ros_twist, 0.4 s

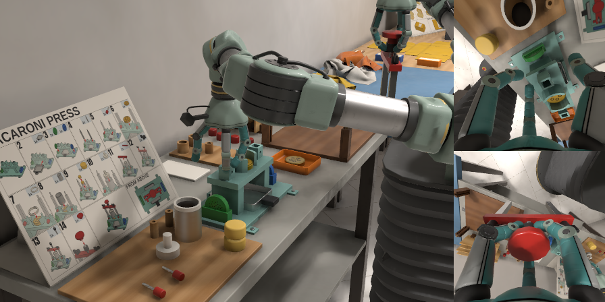R 275 -296 337, 0 0 -100, 24 97 0, 20, tips 0 -19 146, 16 8 145, -16 8 145. L 540 154 148, 0 -1 -100, 99 -12 1, 60, tips 0 76 146, 17 -10 146, -17 -9 147. Base. Camera 102 1189 620, 36 -86 -37, -92 -39 0

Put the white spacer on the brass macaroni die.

right_twist: {linear: {x: 0.000, y: 0.000, z: 0.000}, angular: {x: 0.00, y: 0.00, z: 0.00}}
right_gripper: {position: 0.035}
right_thumb: {thumb_x: 0.000, thumb_y: 0.000, thumb_z: 0.000}
right_index: {index_x: 0.000, index_y: 0.000, index_z: 0.000}
right_middle: {middle_x: 0.000, middle_y: 0.000, middle_z: 0.000}
left_twist: {linear: {x: 0.037, y: 0.166, z: -0.046}, angular: {x: 0.00, y: 0.00, z: 0.00}}
left_gripper: {position: 0.061}
left_thumb: {thumb_x: 0.000, thumb_y: 0.000, thumb_z: 0.000}
left_index: {index_x: 0.000, index_y: 0.000, index_z: 0.000}
left_middle: {middle_x: 0.000, middle_y: 0.000, middle_z: 0.000}
cmd_vel: {linear: {x: 0.000, y: 0.000}, angular: {z: 0.000}}
